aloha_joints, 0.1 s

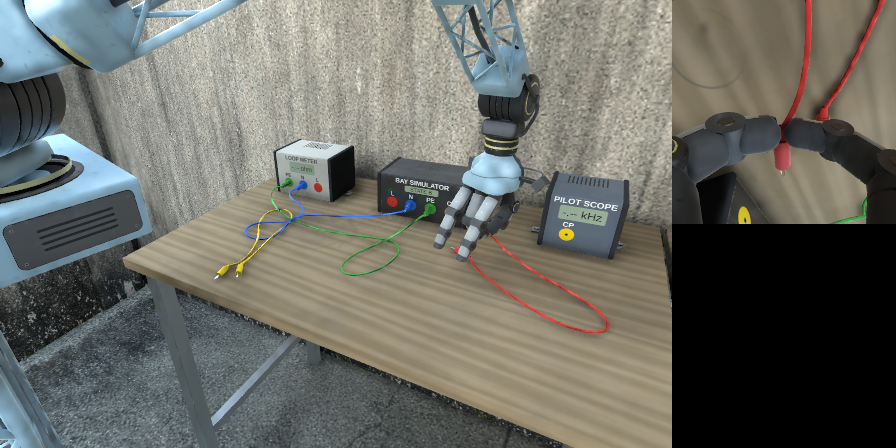R joints 45 63 35 83 -43 50 -166, 757 -307 50, -4 1 -100, -98 17 4, 1, tips 0 -15 157, 30 108 170, 0 10 160, -30 107 170. Torso joints 633. Camera 15 -660 489, 60 66 -46, 72 -69 -5
[0.793, 1.098, 0.617, 1.448, -0.748, 0.881, -2.893, 0.01, 0.000, -0.015, 0.157, 0.030, 0.108, 0.170, 0.000, 0.010, 0.160, -0.030, 0.107, 0.170, 0.633]

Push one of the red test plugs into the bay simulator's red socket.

[0.782, 1.066, 0.610, 1.480, -0.725, 0.872, -2.818, 0.00, 0.000, -0.012, 0.156, 0.030, 0.108, 0.169, 0.000, 0.006, 0.157, -0.030, 0.107, 0.170, 0.634]
